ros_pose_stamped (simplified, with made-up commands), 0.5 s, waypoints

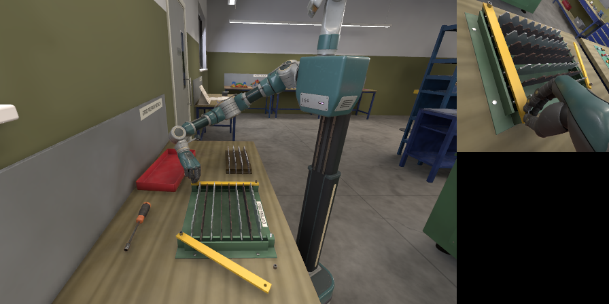R 533 -239 59, 2 -1 -100, -22 98 -2, 0, tips 16 38 124, 24 53 125, 7 52 125, -10 42 56, -22 42 51. Base. Camera 843 574 553, -48 -79 -38, -86 51 2
pose: {position: {x: 0.5335, y: -0.2394, z: 0.0589}, orientation: {x: -0.109, y: 0.994, z: -0.007, w: 0.009}}
gripper: {position: 0.0000}
thumb: {thumb_x: 0.0164, thumb_y: 0.0381, thumb_z: 0.1237}
index: {index_x: 0.0241, index_y: 0.0533, index_z: 0.1254}
middle: {middle_x: 0.0067, middle_y: 0.0524, middle_z: 0.1249}
ring: {ring_x: -0.0101, ring_y: 0.0420, ring_z: 0.0562}
little: {little_x: -0.0219, little_y: 0.0416, little_z: 0.0510}
base: {forward: 0.0000, left: 0.0000, turn_left: 0.000}

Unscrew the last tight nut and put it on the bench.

pose: {position: {x: 0.5336, y: -0.2374, z: 0.0599}, orientation: {x: -0.592, y: 0.806, z: -0.007, w: 0.003}}
gripper: {position: 0.0002}
thumb: {thumb_x: 0.0160, thumb_y: 0.0491, thumb_z: 0.1198}
index: {index_x: 0.0223, index_y: 0.0472, index_z: 0.1229}
middle: {middle_x: 0.0062, middle_y: 0.0476, middle_z: 0.1227}
ring: {ring_x: -0.0105, ring_y: 0.0417, ring_z: 0.0565}
little: {little_x: -0.0214, little_y: 0.0416, little_z: 0.0510}
base: {forward: 0.0001, left: 0.0000, turn_left: 0.000}
